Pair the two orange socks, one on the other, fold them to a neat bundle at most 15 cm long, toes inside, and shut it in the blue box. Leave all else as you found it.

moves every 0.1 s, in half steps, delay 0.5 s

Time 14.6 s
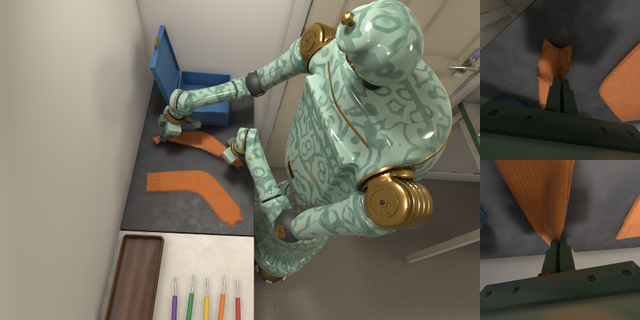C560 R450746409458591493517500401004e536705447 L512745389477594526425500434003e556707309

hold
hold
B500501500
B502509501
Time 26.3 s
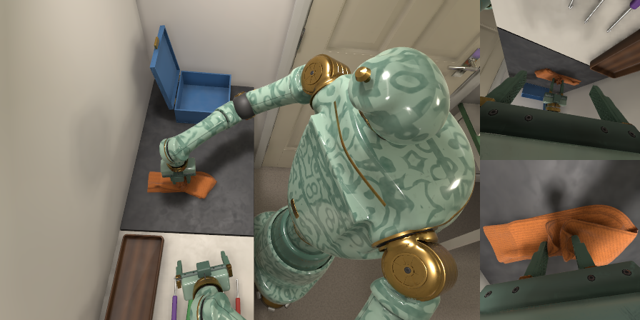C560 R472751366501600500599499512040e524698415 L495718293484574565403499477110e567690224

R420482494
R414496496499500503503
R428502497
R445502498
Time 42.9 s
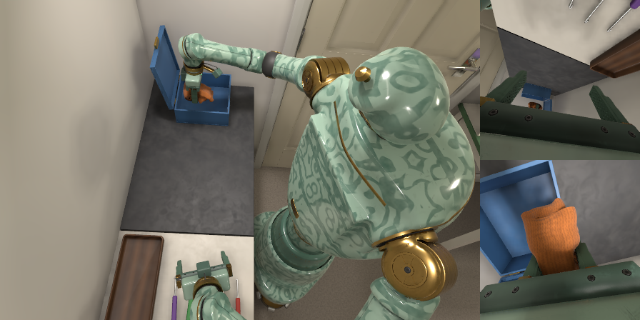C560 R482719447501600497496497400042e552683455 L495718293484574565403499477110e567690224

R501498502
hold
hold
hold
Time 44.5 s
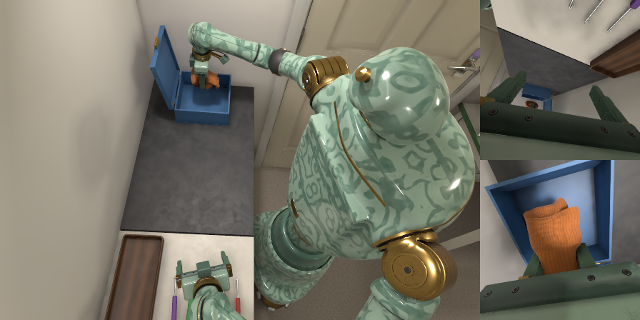C560 R485728462500600500498500400042e555688452 L495718293484574565403499477110e567690224

R499538498500500500520
R500520500
hold
R502500499
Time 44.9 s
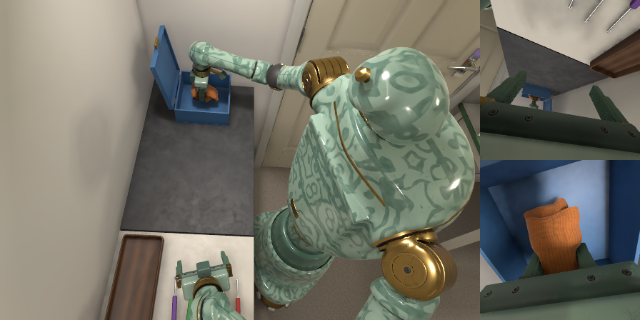C560 R485745462500600500498500400042e555695445 L495718293484574565403499477110e567690224

R502500499501500502523
R502498499e502506495
R500496500500500500515
R500496500
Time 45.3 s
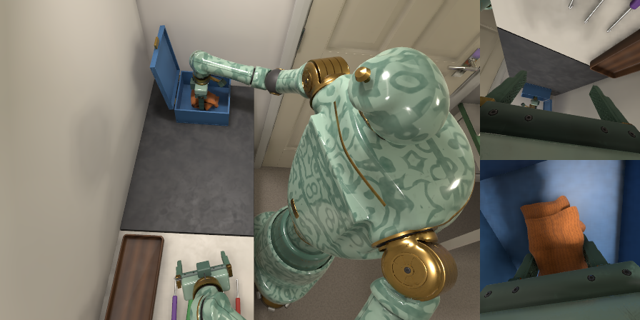C560 R485752462500600500498500400062e554697444 L495718293484574565403499477110e567690224

hold
hold
hold
hold
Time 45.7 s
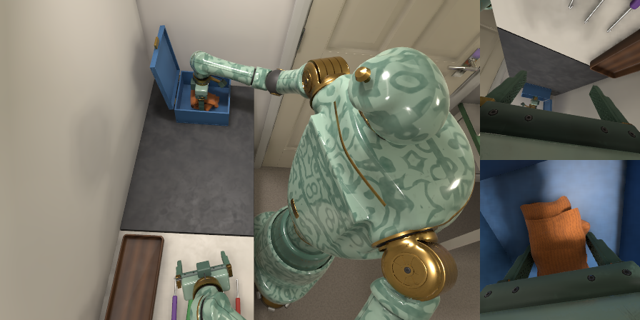C560 R485752462499600500498500400098e555697443 L495718293484574565403499477110e567690224

R500476500501500502500
R500450500501500504500
R498424501500500506500
R494406500499500509500
R488394503500500511500e504470531
R481392501499500513500e497466529
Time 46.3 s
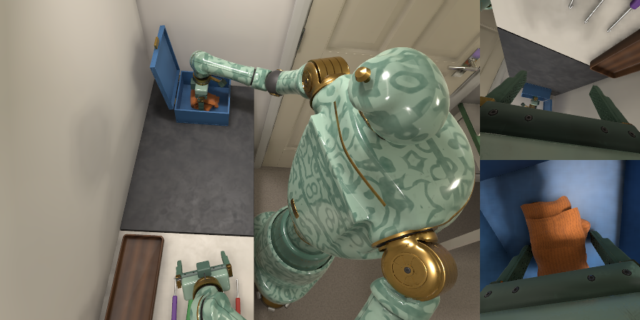C560 R485752462500600500498500400100e555697444 L495718293484574565403499477110e567690224

R474394500500500515500e491460532
R470394499500500515500e485454532
R468394500500500515500e480452530
R466396501500500517497e478450526
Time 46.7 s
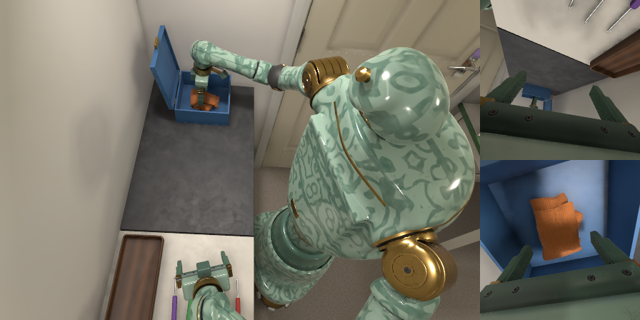C560 R484734462494600501498501400100e557692449 L495718293484574565403499477110e567691224

R461394500499500518500e477448524
R460396501499500518494e472444522
R455400501500500517500e468444517
R449404501500500517488e464442512
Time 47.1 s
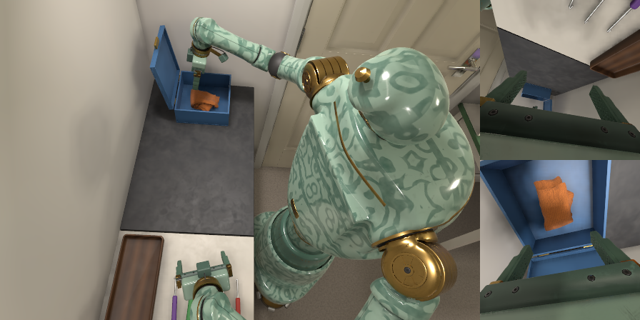C560 R478712462483598501498501400100e554682456 L495718293484574565403499477110e567691224

R440408501500500517500e461438509
R438416501500498517493e461440505
R447432502500500515500e465454499
R460452501500500511500e470468495
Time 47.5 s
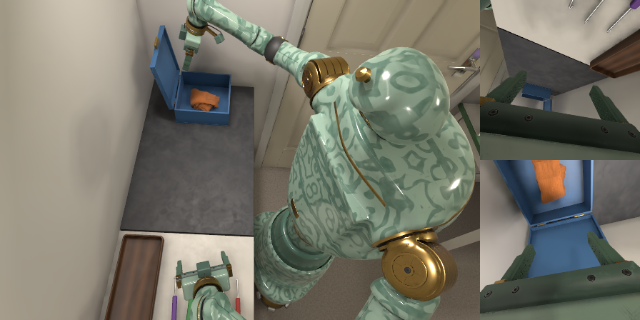C560 R469689462470595501498500400091e548670461 L495718293484574565403499477110e567690224

R477476501e480488493
hold
hold
hold
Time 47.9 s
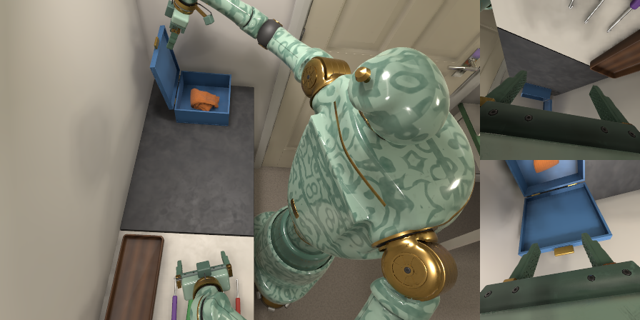C560 R456671462459591501498500400072e540658462 L495718293484574565403499477110e567690224

R491516499501500502497
R482534499498500501493
R477546501
R474548500500500500497
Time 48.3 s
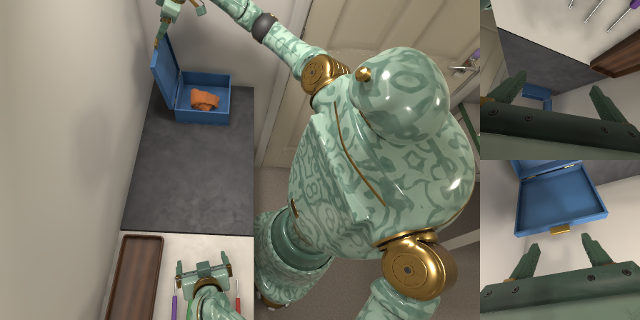C560 R452666463457590501498500400072e537656461 L495718293484574565403499477110e567690224

R477546501501500502500
R481538501
R489522500
R497508499
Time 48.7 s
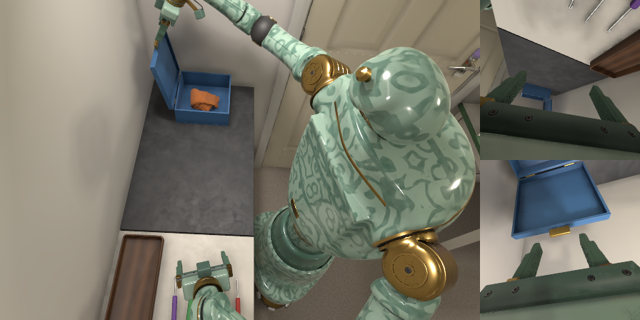C560 R450671462456590500498500400065e535660459 L495718293484574565403499477110e567690224

hold
R500502500500500500476
hold
hold
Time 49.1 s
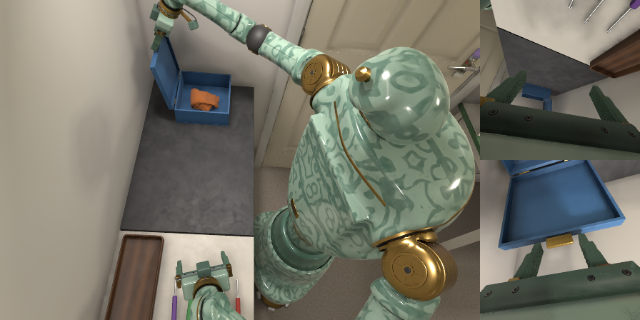C560 R445680463456590500498500400062e533664456 L495718293484574565403499477110e567690224

hold
hold
hold
R518502501496500501500e517510506
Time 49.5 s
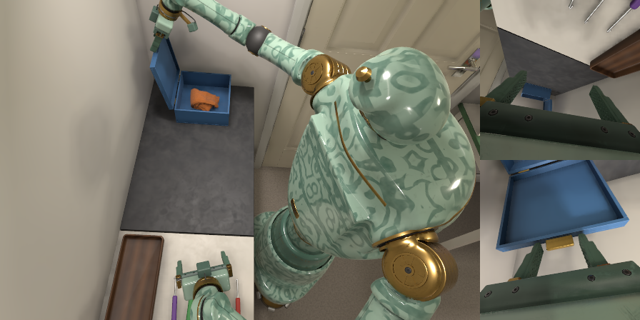C560 R445680463455589501498500400043e533664456 L495718293484574565403499477110e567690224

R535500501496500506500e538518515
R558500500496500510500e561534517
R577502499497500514500e574556507
R590510498498500516500e580580489
R599518499497500519500e581594470
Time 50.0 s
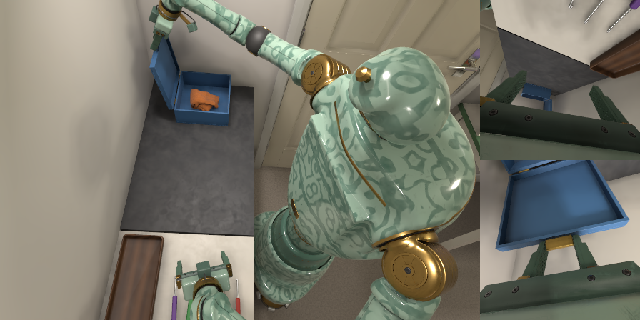C560 R446680462454589501498501400044e534665457 L495718293484574565403499477110e567690224

R601530500497500520500e584602451
R600540501496502521500e582600435
R598550502496502521500e578596415
R591560502496500521500e568590397
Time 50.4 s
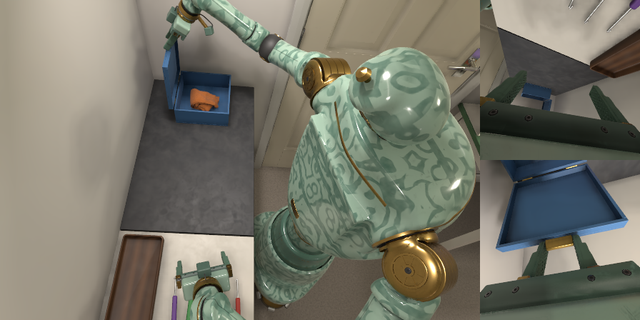C560 R461679462443582501499501400044e549677458 L495717293484574565403499478110e567690224

R584570501497500520500e557582380
R580576500498500522500e546570367
R571582499498500522500e532554364
R562586499496502523500e517538370
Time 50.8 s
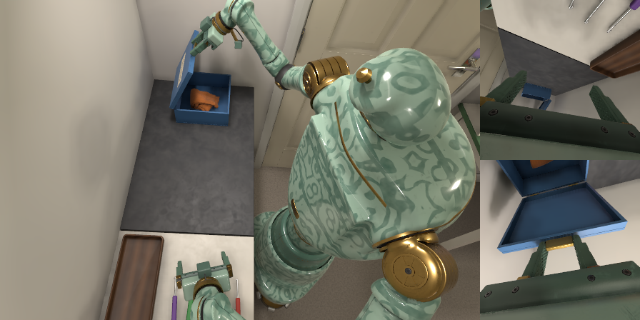C560 R483684462429570501499501400044e567699443 L495718293484574565403499478110e567690224

R553588498496502523500e505524384
R544588497498500522500e497512402
R533584497497500520500e491506428
R525580498496500517500e477504449
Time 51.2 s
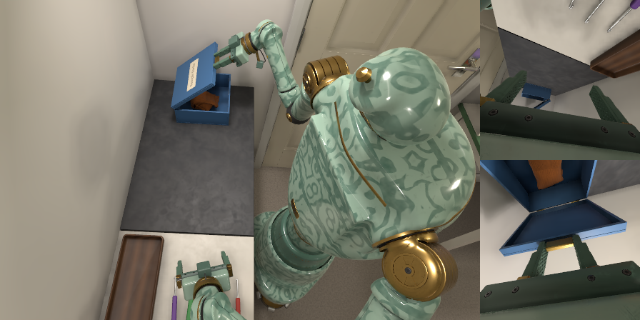C560 R501699462418557501499500400044e577714416 L495717293484574565403499478110e567690224

R517568500496500512500e462502466
R510556498497500510500e459500478
R506542498497500508500e471498488
R502530499498500505500
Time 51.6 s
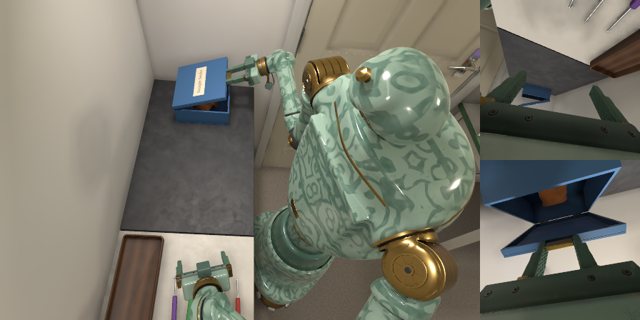C560 R511717462409541502499501400044e576718394 L495717293484574565403499477110e567690224

R502520499
R500516500498500501500
R500512500
R500512500497500499500
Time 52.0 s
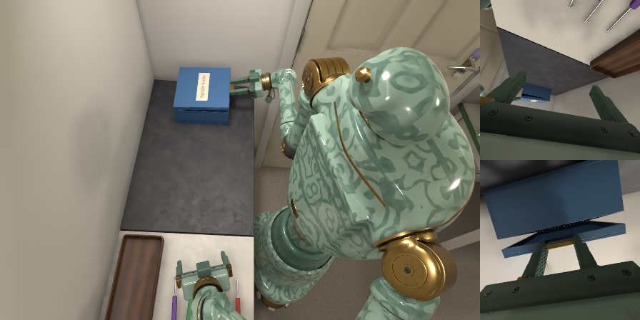C560 R513729461405532502498500400044e569718388 L495717293484574565403499477110e567690224

R500514500497500499500
R500516500497500499500
R500518500
R500518500
